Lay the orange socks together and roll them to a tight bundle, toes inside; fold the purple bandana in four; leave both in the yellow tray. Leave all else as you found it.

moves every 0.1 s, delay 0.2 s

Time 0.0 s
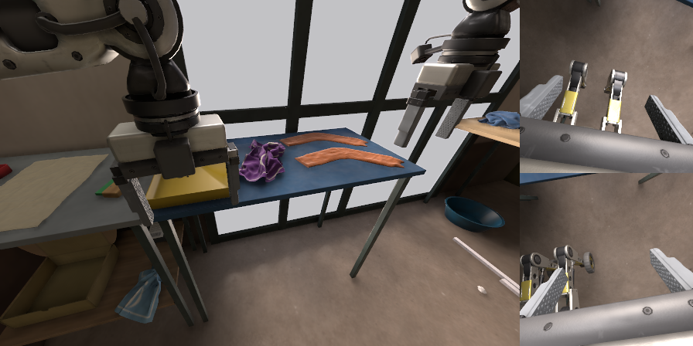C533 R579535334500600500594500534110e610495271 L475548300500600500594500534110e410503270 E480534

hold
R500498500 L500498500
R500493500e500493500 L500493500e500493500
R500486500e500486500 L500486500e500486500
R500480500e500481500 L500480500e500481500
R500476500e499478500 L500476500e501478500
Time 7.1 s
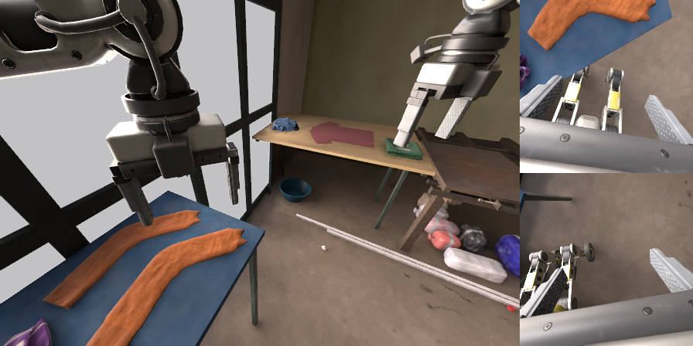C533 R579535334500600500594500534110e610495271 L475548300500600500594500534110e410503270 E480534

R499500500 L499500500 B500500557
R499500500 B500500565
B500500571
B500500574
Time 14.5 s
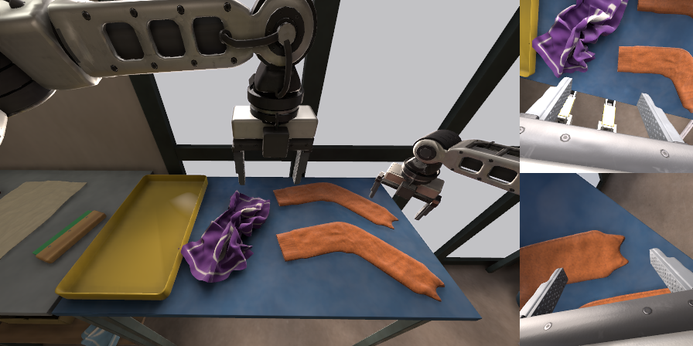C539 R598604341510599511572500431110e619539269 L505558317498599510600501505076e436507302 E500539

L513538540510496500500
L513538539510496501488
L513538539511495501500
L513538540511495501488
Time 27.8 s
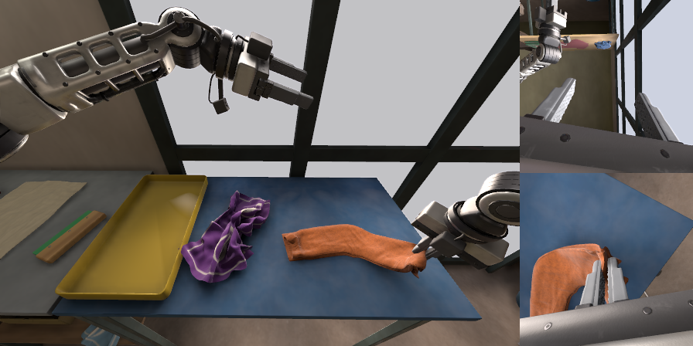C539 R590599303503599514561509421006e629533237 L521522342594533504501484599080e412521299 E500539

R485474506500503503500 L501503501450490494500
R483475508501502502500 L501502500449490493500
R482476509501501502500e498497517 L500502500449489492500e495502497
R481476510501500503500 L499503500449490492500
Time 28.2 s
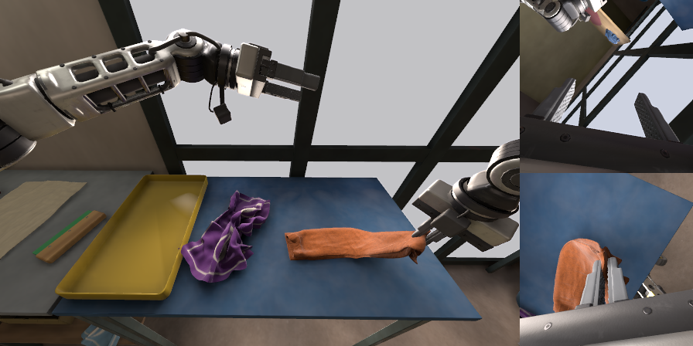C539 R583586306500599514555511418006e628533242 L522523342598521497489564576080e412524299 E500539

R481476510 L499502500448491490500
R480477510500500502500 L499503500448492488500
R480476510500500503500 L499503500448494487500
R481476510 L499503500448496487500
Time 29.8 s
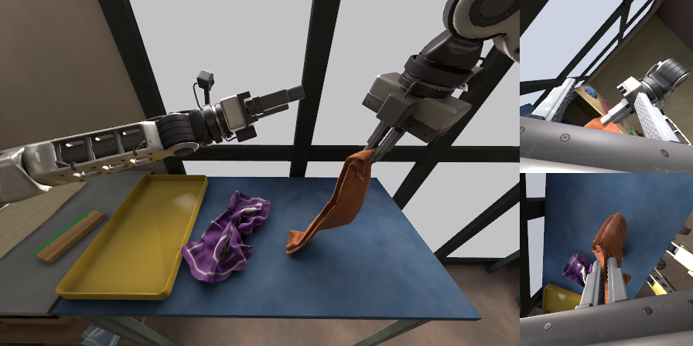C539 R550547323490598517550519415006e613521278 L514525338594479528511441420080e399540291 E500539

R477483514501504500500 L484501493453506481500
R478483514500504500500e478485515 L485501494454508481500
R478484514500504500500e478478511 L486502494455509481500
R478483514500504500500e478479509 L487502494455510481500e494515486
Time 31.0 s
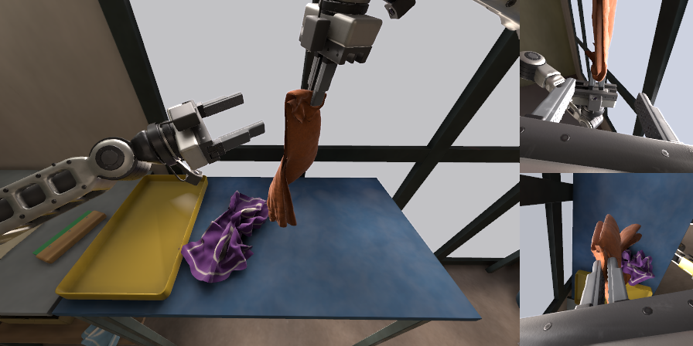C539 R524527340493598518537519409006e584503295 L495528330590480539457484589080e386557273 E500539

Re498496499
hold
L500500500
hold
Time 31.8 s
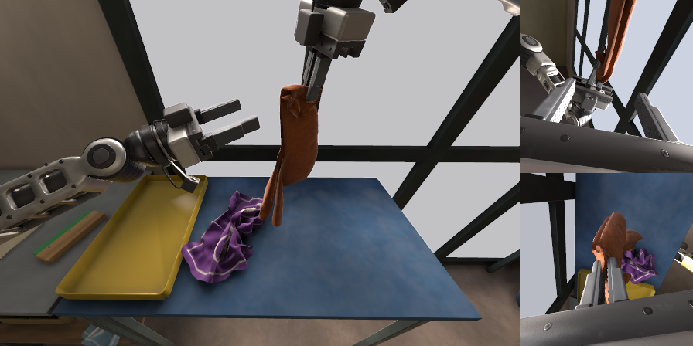C539 R522526341493598518536520409006e581500294 L494528329590480539460500592080e385557271 E500539

hold
hold
hold
hold
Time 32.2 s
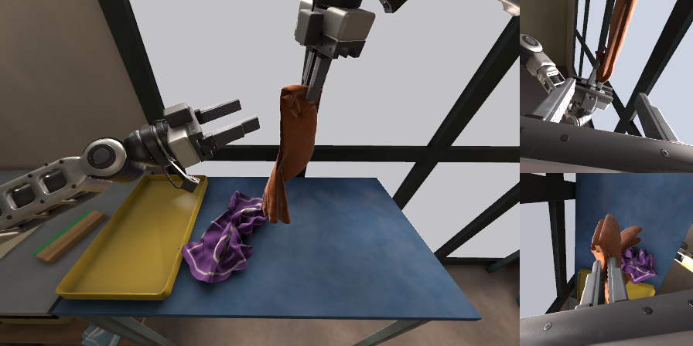C539 R522526341493598518536520409006e581500294 L494528329590480539460500592080e385557271 E500539

hold
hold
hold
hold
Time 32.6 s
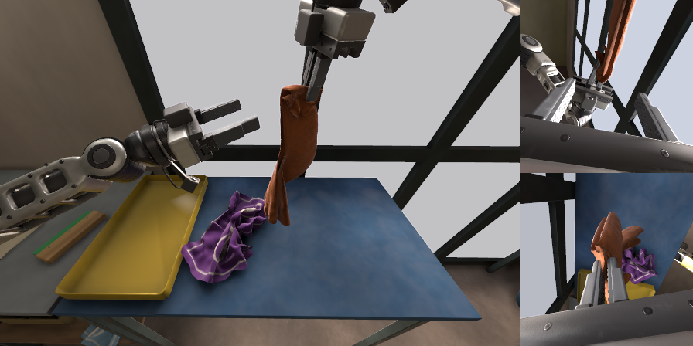C539 R522526341493598518536520409006e581500294 L494528329590480539460500592080e385557271 E500539

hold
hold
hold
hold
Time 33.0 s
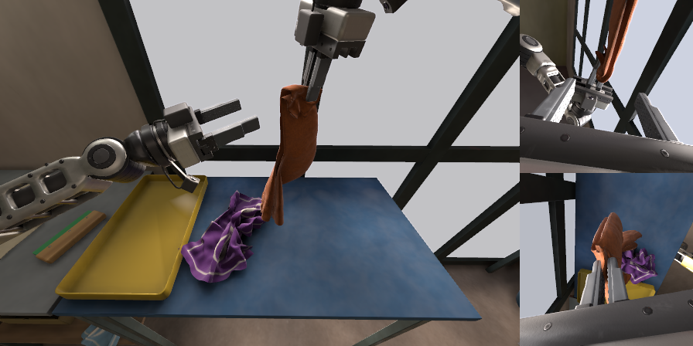C539 R522526341493598518536520409006e581500294 L494528329590480539460500592080e385557271 E500539

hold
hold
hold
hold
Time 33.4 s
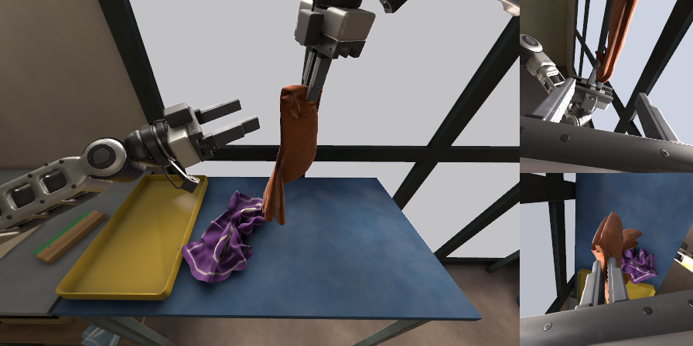C539 R522526341493598518536520409006e581500294 L494528329590480539460500592080e385557271 E500539

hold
L504500502
L510499504
R500501500 L519497508
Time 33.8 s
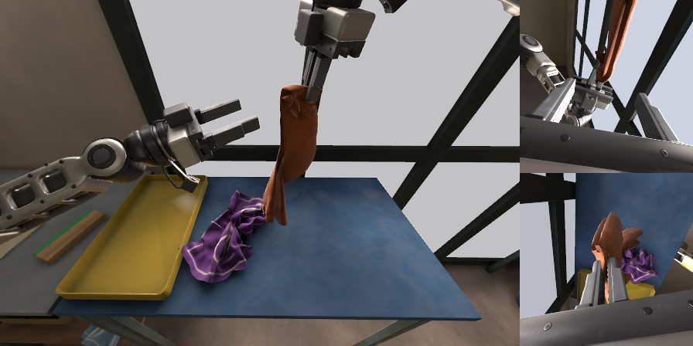C539 R522526341493598518536520409006e581500294 L495528330590480539460500592080e385556271 E500539

R500502500 L527496512
L531496514
R500502500 L532497514
R500502500 L531497513
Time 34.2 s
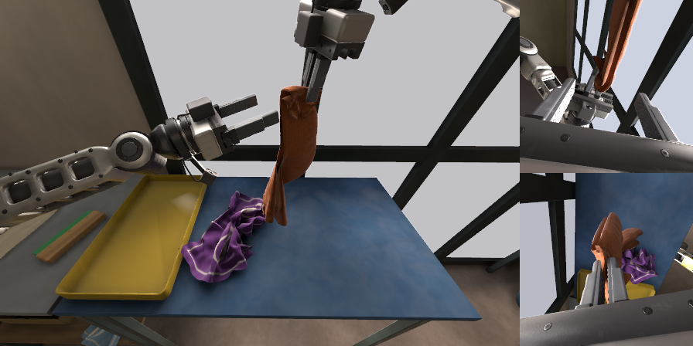C539 R522526341493598518536520409006e582500294 L505527334590480539460500592080e391549282 E500539

R500502500 L528497512500500500479
L521497509
R500501500 L513498506
L505500503
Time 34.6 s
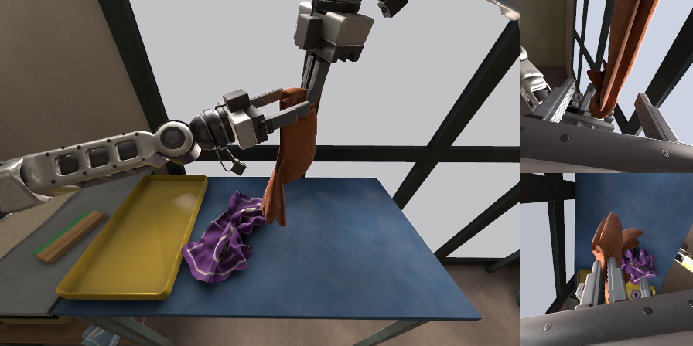C539 R522527341493598518536520409006e582501294 L516525339590480539460500592065e399544290 E500539

hold
hold
L500499500500500500474
hold
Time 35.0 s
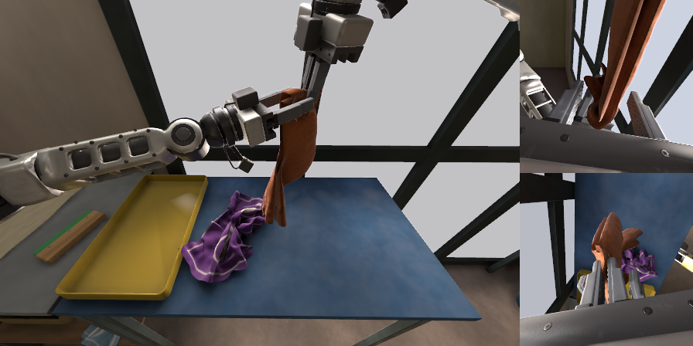C539 R522527341493598518536520409006e582501294 L519525340590480539460500592059e402543293 E500539

L500500500
hold
L500500500500500500475
hold
hold
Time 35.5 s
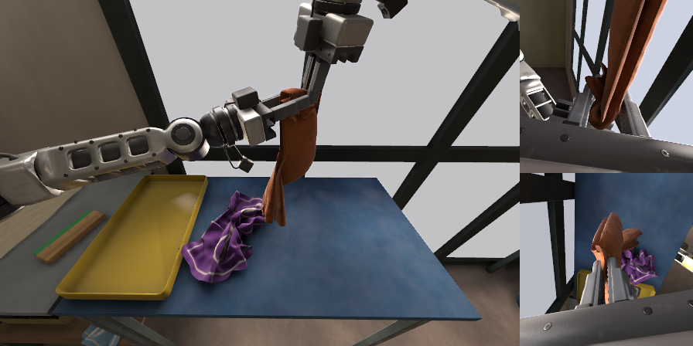C539 R522527341493598518536520409006e582501294 L519525340590480539460500592033e402543293 E500539

hold
hold
hold
hold
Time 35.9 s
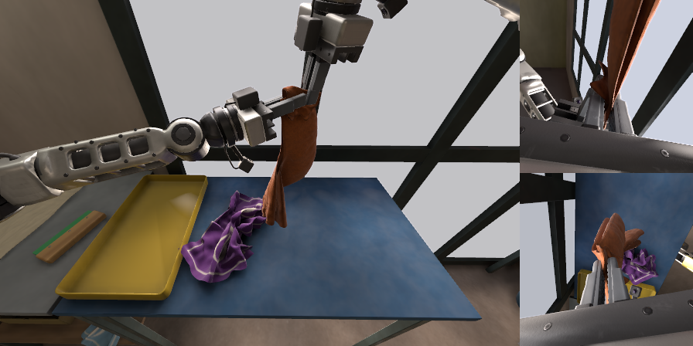C539 R522527341493598519536520409006e582501294 L519525340590480539461500592008e402543293 E500539

hold
hold
hold
hold
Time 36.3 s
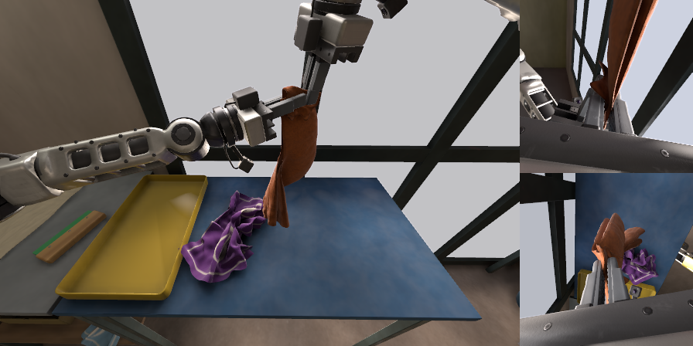C539 R522527341493598519536520409006e582501294 L519525340590480539461500592008e402543293 E500539

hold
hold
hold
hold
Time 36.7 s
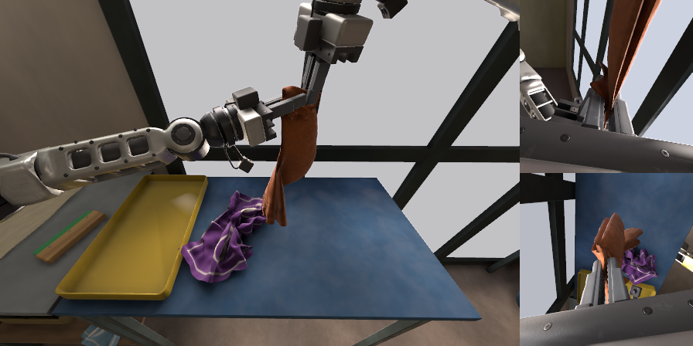C539 R522527341493598519536520409006e582501294 L519525340590480539461500592008e402543293 E500539

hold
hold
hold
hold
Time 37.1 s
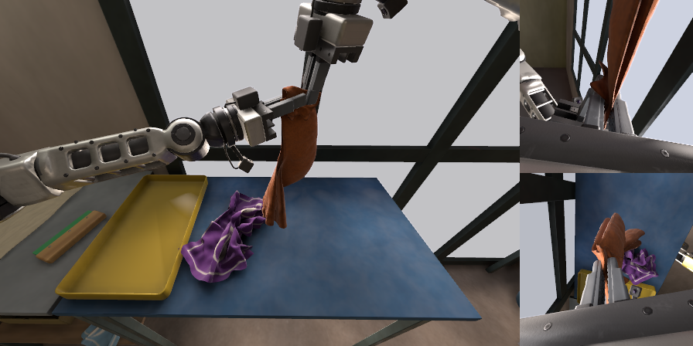C539 R522527341493598519536520409006e582501294 L519525340590480539461500592008e402543293 E500539

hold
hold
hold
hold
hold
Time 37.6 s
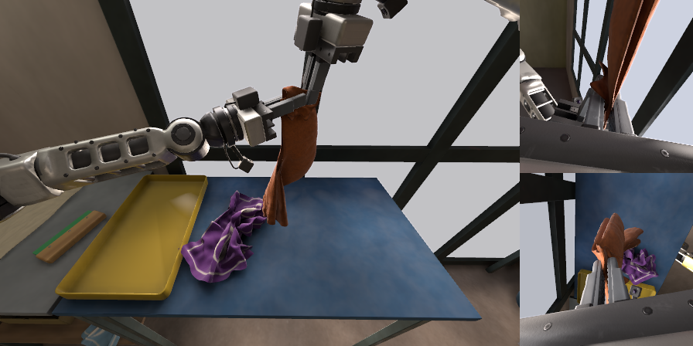C539 R522527341493598519536520409006e582501294 L519525340590480539461500592008e402543293 E500539

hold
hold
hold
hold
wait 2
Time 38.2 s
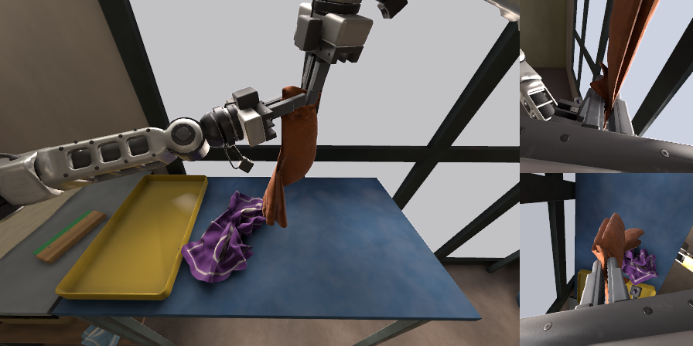C539 R522527341493598519536520409006e582501294 L519525340590480539461500592008e402543293 E500539

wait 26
R502495500
R503488501499500500513
R506478502
R508471502500500501512e496484493 L499501500503499502500
R509474502501500503500e502487491 L500500500520495508500
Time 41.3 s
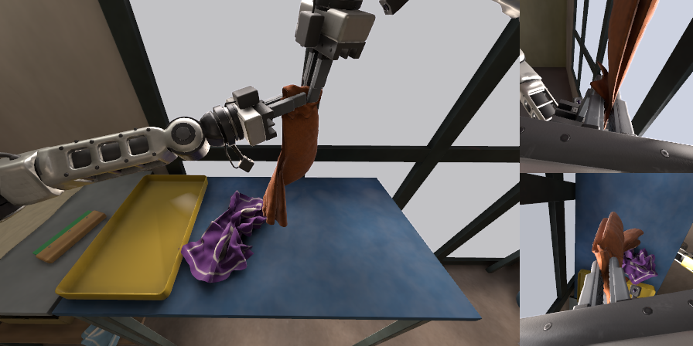C539 R523525341493598518536519409019e581500294 L519525340590480539460500592007e402543293 E500539

R510481501502499506509e509495493 L500499500538491515500
R511490500502498508500 L500500500546490519500
R511496499502498510510 L500499500548489520500
R510498498502498511500 L500500500548489520500e501474502
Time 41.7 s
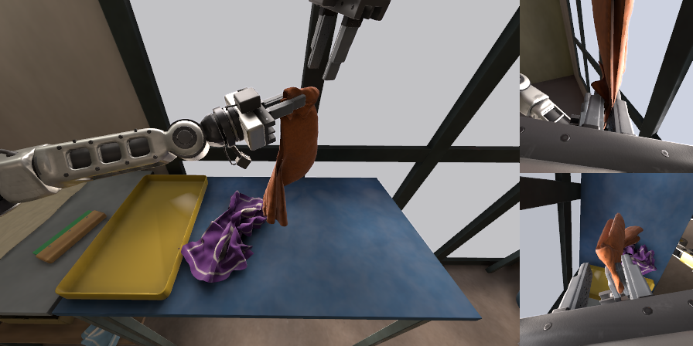C539 R527514342486597519535523409040e584496290 L519525340589479539455460580007e402538293 E500539

R511498498502498511509 L501500500548489520500
R511498497502497511500 L501500499547490520500
R510498498502497511510 L500500500547490520500
R510498498502498511500 L500500500548490520500e502482500
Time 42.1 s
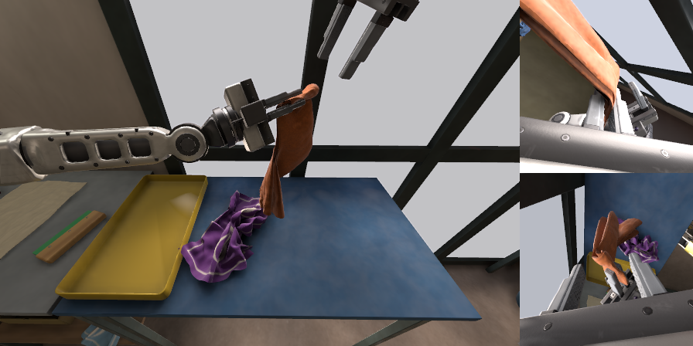C539 R532513341470593522534531411059e594501288 L519525340590478538468408523007e402529294 E500539

R511498498502498511510 L501500501548491519500
R512497498502498511500 L501500501548494519500e504488501
R511498498502498511509 L501500502548495518500
R510498498502497511500 L502500502549496517500e506489502
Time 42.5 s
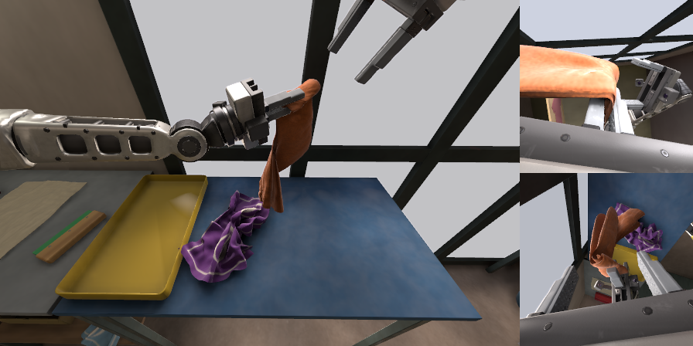C539 R536512340454586523531540414079e602507284 L519525340591478534497412452007e403523294 E500539

R510498497502497511512 L503501502549498516500
R511497497502498510500 L502500502550498514500e509488503
R510497498502498509500 L502500502550498513500
R507498499501498507500 L502500502550498512500
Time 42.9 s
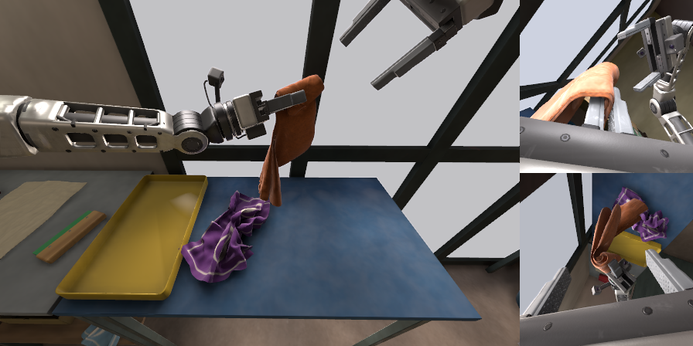C539 R540511339442578524528546416100e608512280 L520525341595480525515461409007e405519295 E500539

R504499499501499505500 L502501502551498510500
L502501501551498510500
R501500500 L501500500551497511500e504495501
L501498500552498512500
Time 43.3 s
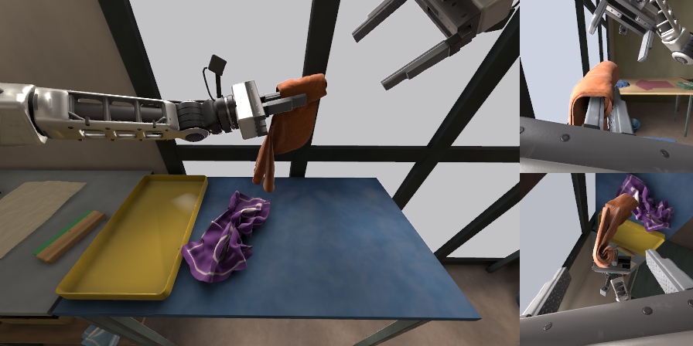C539 R544510338433570524524552418100e612516277 L521526342598483511518546413007e409518296 E500539

L502498500552501513500
L502497500552503513500
L502498500552504513500e507482498
L501497500553506513500
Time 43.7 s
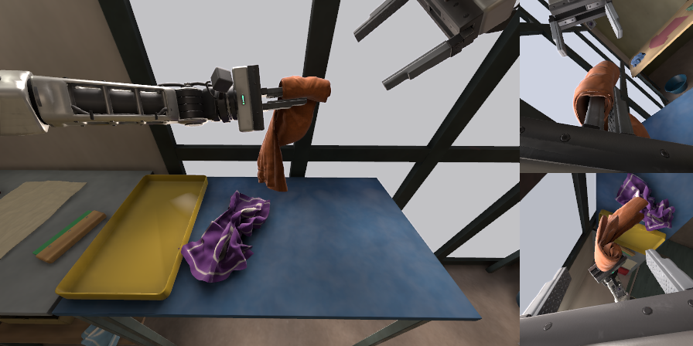C539 R544510338433570524524552418100e612516277 L521525342600496503505596472007e411513296 E500539

L501497499553508512500
R500500500 L500498500552509510500
L500498501548509508500e504493499
L500498500530506505500
